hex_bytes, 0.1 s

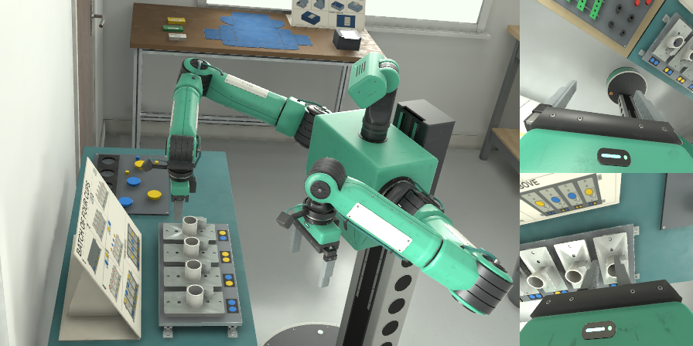R -103 1114 1600, 1 100 0, -13 0 99, 29. L 207 891 1139, 0 100 0, -45 0 89, 110. Camera 1228, 6 51 86, 99 -12 0

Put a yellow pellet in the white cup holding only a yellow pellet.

87190B82A800800800BC3800800800800800800000
